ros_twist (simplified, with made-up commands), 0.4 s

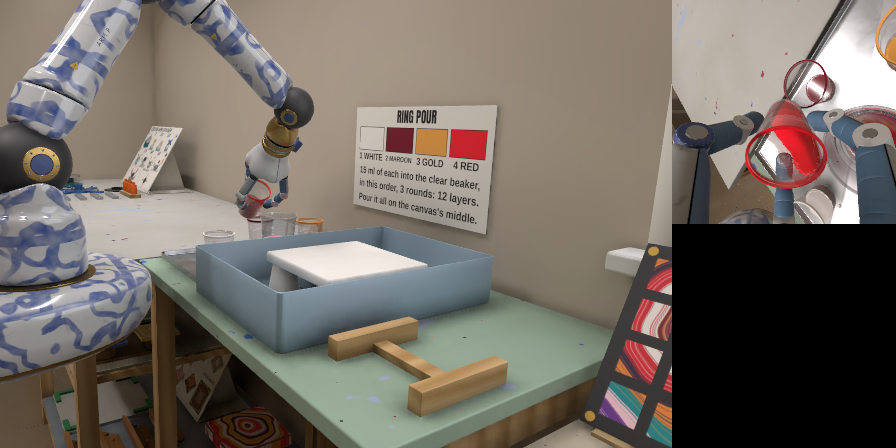R 484 156 136, -1 67 -74, 0 -74 -67, 46, tips 0 -29 146, 27 16 146, -27 16 146. Base. Camera 5 -863 290, 56 81 -18, 83 -56 4

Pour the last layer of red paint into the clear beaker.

twist: {linear: {x: -0.100, y: 0.027, z: -0.035}, angular: {x: -0.72, y: 0.00, z: 0.01}}
gripper: {position: 0.031}
thumb: {thumb_x: 0.000, thumb_y: 0.000, thumb_z: 0.000}
index: {index_x: 0.000, index_y: 0.000, index_z: 0.000}
middle: {middle_x: 0.000, middle_y: 0.000, middle_z: 0.000}
cmd_vel: {linear: {x: 0.000, y: 0.000}, angular: {z: 0.000}}
